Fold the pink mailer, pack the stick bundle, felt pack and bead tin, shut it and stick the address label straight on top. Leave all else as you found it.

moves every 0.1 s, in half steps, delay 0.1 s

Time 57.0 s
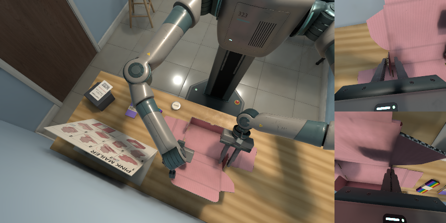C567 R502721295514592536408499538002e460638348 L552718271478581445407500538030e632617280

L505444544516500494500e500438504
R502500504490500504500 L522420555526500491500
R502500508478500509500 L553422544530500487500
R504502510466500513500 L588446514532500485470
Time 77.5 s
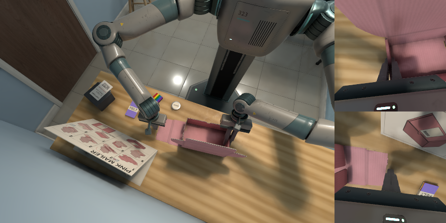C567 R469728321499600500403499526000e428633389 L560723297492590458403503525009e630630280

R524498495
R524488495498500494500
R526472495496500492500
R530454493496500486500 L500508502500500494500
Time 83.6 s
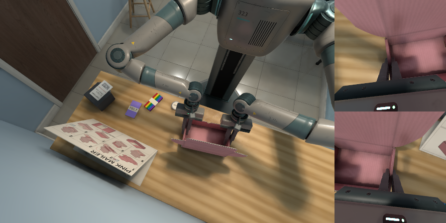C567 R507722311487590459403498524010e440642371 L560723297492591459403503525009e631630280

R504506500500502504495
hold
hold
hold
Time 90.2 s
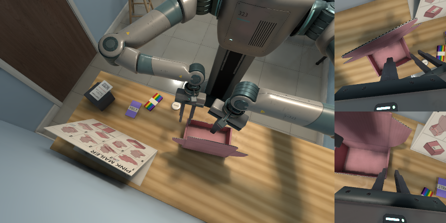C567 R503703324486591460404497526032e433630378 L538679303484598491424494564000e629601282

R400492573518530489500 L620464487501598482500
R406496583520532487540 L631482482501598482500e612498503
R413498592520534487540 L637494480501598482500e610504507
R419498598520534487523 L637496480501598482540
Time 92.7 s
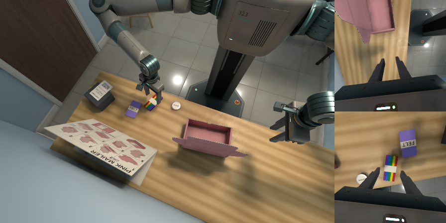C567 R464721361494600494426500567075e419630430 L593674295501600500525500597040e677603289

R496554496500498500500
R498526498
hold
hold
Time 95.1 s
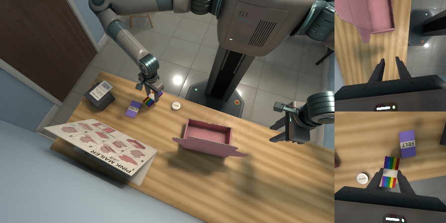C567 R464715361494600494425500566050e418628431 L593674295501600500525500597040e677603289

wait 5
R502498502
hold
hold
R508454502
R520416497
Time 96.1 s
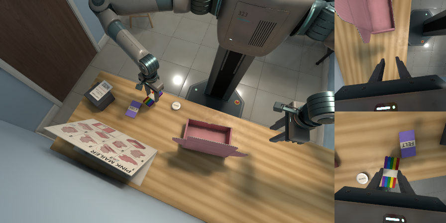C567 R464715361494600494425500566050e418627432 L593674295501600500525500597040e677603289

R547408477498496500500
R575430454500492500500
R596462433500486500500e514486356
R604482421502482500500
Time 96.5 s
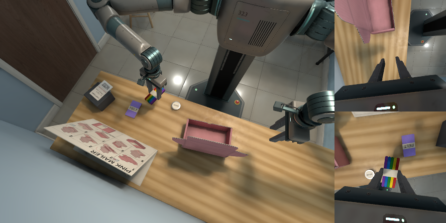C567 R470703358494600493424500565050e418624426 L593674295501600500525500597040e677603289

R606494417500478500500
R608498419500476500500
R610498421498476500500
R610498421498476500500e562506354
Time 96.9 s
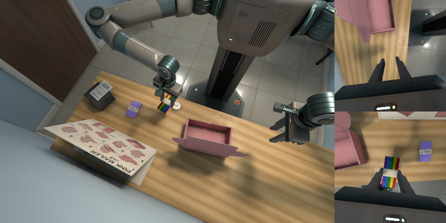C567 R490701343495600493416499554050e426624393 L593675295501600500525499597040e677603289

R610498421498476500500e570502360
R610498419500476500500e576500366
R608498419500478498500e579504378
R608498419498478498500e585504386
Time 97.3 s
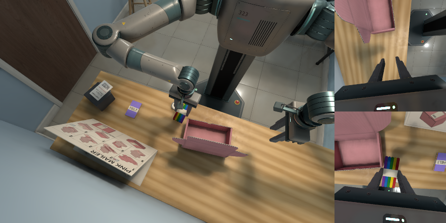C567 R506701331495600493410499543050e434624375 L593675295501600500525500597040e677603289

R608498419498478498500e585504396
R608498421498476500500e591506401
R608498419498480500500e595504407
R606500421498484500500e596508415
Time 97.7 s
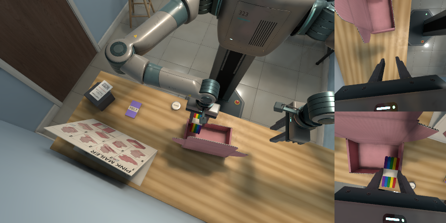C567 R524701317497600492405499531050e449624356 L593675295501600500525500597040e677603289

R600510423e598512423
R588528430e588524438 Le498496500
R559558452e563538460
R529584473
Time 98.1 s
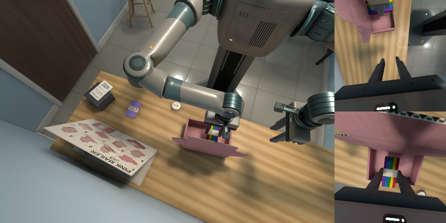C567 R543704302497600492403499525050e469627340 L593675295501600500525499597040e677602289

R510602486
R506604490
R506584494
R504560498
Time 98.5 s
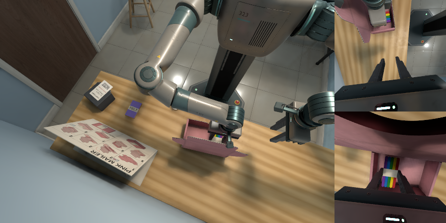C567 R545718299497600492403499525050e472636340 L593675295501600500525500597040e677602289

R502534500
R500518502
hold
R498502504
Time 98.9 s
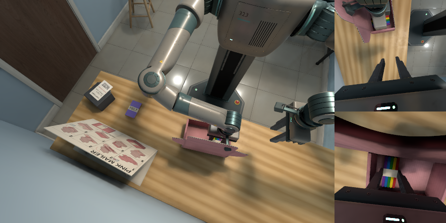C567 R546727298497600491403499525050e473642340 L593675295501600500525500597040e677602289

hold
hold
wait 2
R496500504
hold
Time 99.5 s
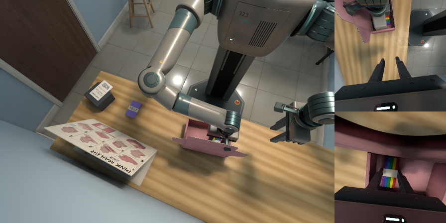C567 R546727299497600492403499525050e473642340 L593675295501600500525499597040e677602289

hold
hold
hold
R498500502500500500510
R498500502500500500508
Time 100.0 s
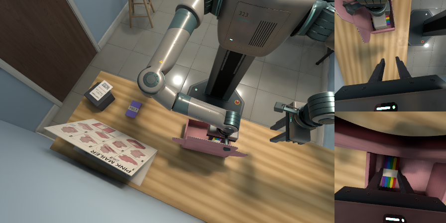C567 R546727299497600492403500525050e473642340 L593675295501600500525499597040e677602289

hold
hold
R498478504
R498440506e494462496
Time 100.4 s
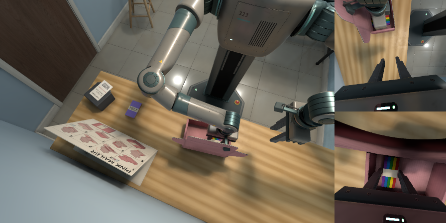C567 R546727299498600492403500525059e473642340 L593675295501600500525499597040e677602289

R496404510e484436498
R492386516
R473394527
R443418538
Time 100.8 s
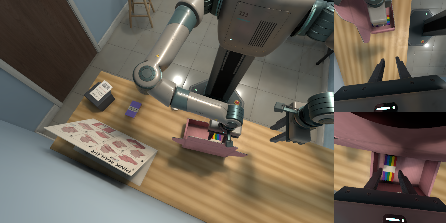C567 R545713300497600491403500525058e470634340 L593675295501600500525499597040e677602289

R413446548
R388472555
R376488561500502500500e395488589
R372496562500506500500e399492597
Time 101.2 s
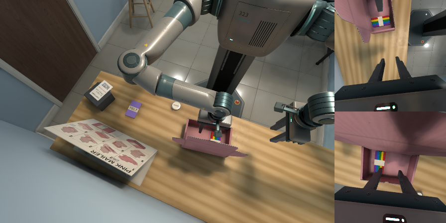C567 R528704309498600491403500525058e454626352 L593675295501600500525499597040e677602289

R372498562500508500500e405492603
R372498562502508500500e407492611
R370498562502508502500e415496616
R370498562502508502500e421496622
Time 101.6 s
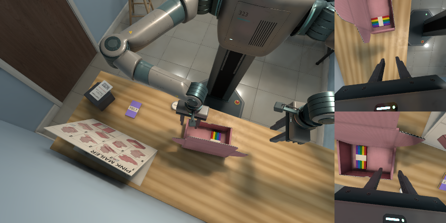C567 R509704318498600491404500529058e441625365 L593675295501600500525499597040e677602289

R372496562500510502527e428492624
R372500562500510500500e438492626
R372500562500510500500
R372496560500508500500
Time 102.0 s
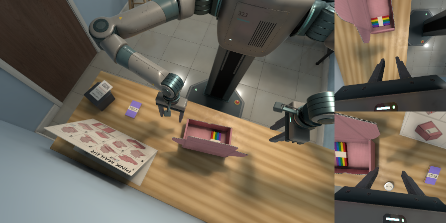C567 R487704328497600491406500534085e428624387 L593675295501600500525499597040e677603289

R372498562500508502500
R372498560500508502500
R372498560502510502500
R372498560502510500500e485490614
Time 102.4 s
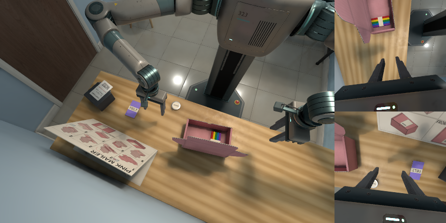C567 R465704338497600491408500538085e420624410 L593674295501600500525500597040e677603289

R372500560500508500500
R372506560500506502500
R391532551500504502500
R419568534
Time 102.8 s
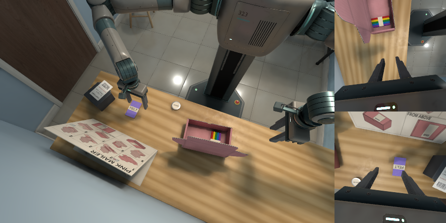C567 R444704347496600492409500542085e418623430 L593674295501600500525499597040e677602289

R452580517
R478558505
hold
hold
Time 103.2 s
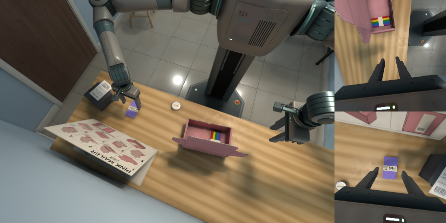C567 R435716350496600492410500543085e418626435 L593675295501600500525499597040e677602289

hold
hold
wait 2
R504496500
R506496498
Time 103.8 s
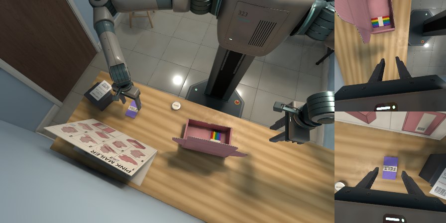C567 R435716350496600492410500543085e418626435 L593674295501600500525500597040e677602289

hold
hold
hold
hold
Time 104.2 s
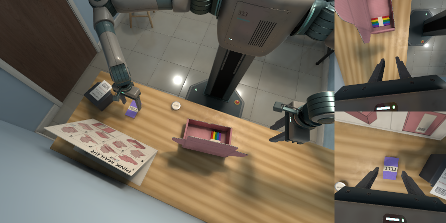C567 R435716350496600492410500543085e418626435 L593674295501600500525500597040e677602289

R498534498500496500500
R496568494500494500500
R496576496500494500500
R498554496
R500526500
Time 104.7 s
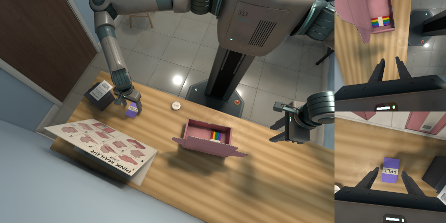C567 R435724349496600492409500541085e419629432 L593674295501600500525500597040e677602289

Re500500490
hold
R502498500
hold
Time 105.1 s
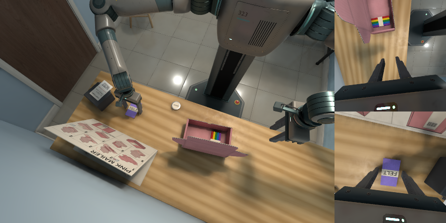C567 R435728349496600492408500540085e419629432 L593674295501600500525500597040e677602289

R500498500500500500495
hold
R502496500500500500495
hold
